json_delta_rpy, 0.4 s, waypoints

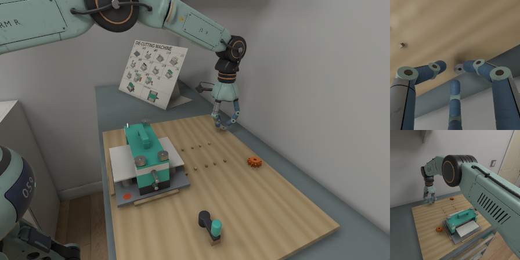R 682 59 903, -1 0 -100, 89 45 -1, 32, tips 0 -24 147, 21 11 146, -21 12 146. Base. Camera 308 -504 1237, 37 79 -49, 91 -41 3

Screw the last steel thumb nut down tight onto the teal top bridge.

{"arm": {"position": {"x": 11.6, "y": 1.3, "z": -2.0}, "rotation": {"roll": 0.3, "pitch": -0.6, "yaw": 4.5}, "thumb": {"thumb_x": 0.0, "thumb_y": -0.5, "thumb_z": 0.1}, "index": {"index_x": 0.3, "index_y": -0.2, "index_z": 0.0}, "middle": {"middle_x": -0.6, "middle_y": 0.0, "middle_z": -0.1}}, "base": {"forward": -0.2, "left": -0.4, "turn_left": 0.0}}
